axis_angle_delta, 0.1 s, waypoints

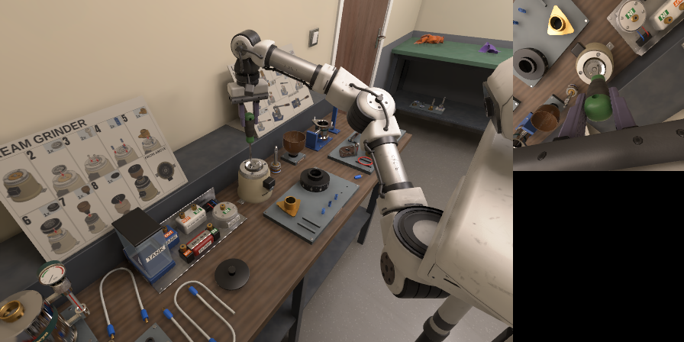R 798 -148 287, 1 0 -100, 53 85 0, 31. Base. Camera 262 440 697, 52 -60 -61, -76 -64 -2

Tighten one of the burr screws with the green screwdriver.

position: 0.0 0.0 -0.2; rotation: 0.00 0.01 -1.00 32.6; gripper: 2.2
base: 0.0 0.0 0.0
